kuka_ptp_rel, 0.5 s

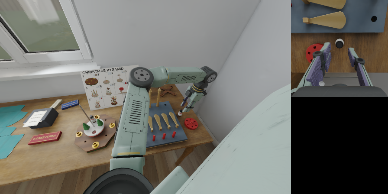R joints 32 106 100 81 73 95 5, 431 -515 99, 8 19 -98, 91 -42 -1, 41. Torso joints 603. Base. Head -35 43. Camera 224 -47 598, 60 -42 -68, -57 -82 0

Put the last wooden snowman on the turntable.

PTP_REL {A1 -1.30, A2 -3.10, A3 2.67, A4 2.74, A5 3.04, A6 -3.87, A7 -1.52}
